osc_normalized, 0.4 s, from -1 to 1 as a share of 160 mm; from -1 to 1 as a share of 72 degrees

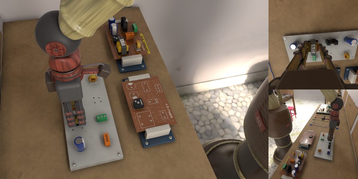R 736 -9 77, 1 0 -100, 18 -98 1, 36. Camera 638 355 676, -8 -59 -80, -100 5 7

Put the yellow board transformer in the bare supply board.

[-0.372, 0.001, 0.083, 0.004, -0.006, -0.377, 0.55]
